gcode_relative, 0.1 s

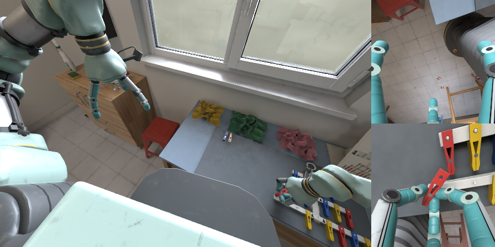R 326 -353 60, 5 3 -100, -81 -58 -6, 11, tips 0 -18 146, 8 8 143, -9 8 144. L 339 299 419, 0 0 -100, 0 -100 0, 142, tips 0 82 147, 71 -41 147, -71 -41 147. Base. Camera 99 22 675, 62 18 -76, 28 -96 0

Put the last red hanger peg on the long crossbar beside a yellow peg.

T1 G91 G1 X-12.1 Y-14.3 Z-1.7 A0.1 B-0.1 C8.4 S0.2
